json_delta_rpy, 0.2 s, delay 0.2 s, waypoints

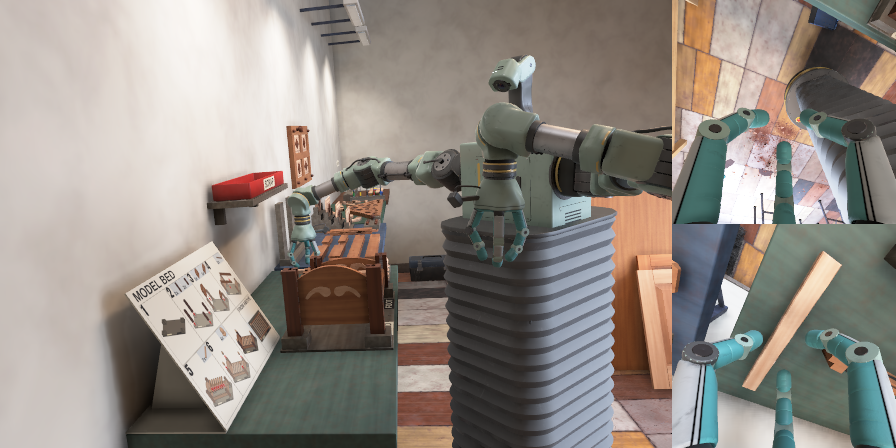R 230 -793 41, 0 0 -100, 66 75 0, 52, tips 0 -34 147, 30 17 147, -30 17 147. L 388 205 254, 1 -6 -100, 18 -98 6, 38, tips 0 28 147, 23 -13 147, -23 -13 146. Base. Camera 1166 828 506, -55 -82 -17, -82 57 -8

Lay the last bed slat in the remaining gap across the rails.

{"right": {"position": {"x": -0.1, "y": 0.1, "z": -18.9}, "rotation": {"roll": 0.3, "pitch": 0.2, "yaw": 0.0}, "grip": 0.24, "thumb": {"thumb_x": 0.0, "thumb_y": 12.0, "thumb_z": 0.0}, "index": {"index_x": -11.0, "index_y": -6.0, "index_z": 0.0}, "middle": {"middle_x": 11.0, "middle_y": -6.0, "middle_z": 0.0}}, "left": {"position": {"x": 0.0, "y": 0.5, "z": -0.1}, "rotation": {"roll": 0.1, "pitch": 0.0, "yaw": 0.5}, "thumb": {"thumb_x": 0.0, "thumb_y": 0.1, "thumb_z": 0.0}, "index": {"index_x": 0.4, "index_y": -0.1, "index_z": 0.1}, "middle": {"middle_x": -0.2, "middle_y": 0.0, "middle_z": 0.0}}, "base": {"forward": -0.1, "left": 0.3, "turn_left": 0.0}}
